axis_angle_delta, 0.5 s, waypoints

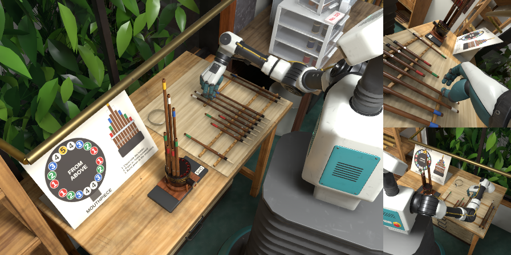R 472 -383 82, 4 13 -99, 28 95 14, 10, tips 15 35 124, 24 59 125, 7 61 125, -10 40 63, -21 40 57. Base. Camera 145 643 1136, 24 -60 -76, -93 -38 0

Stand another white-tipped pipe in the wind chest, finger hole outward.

position: 0.0 0.4 -5.3; rotation: 0.11 -0.24 0.96 1.0; gripper: 1.0; thumb: 0.0 0.0 0.0; index: 0.0 0.0 0.0; middle: 0.0 0.0 0.0; ring: 0.0 0.0 0.0; little: 0.1 0.0 0.0
base: 0.0 0.0 0.0
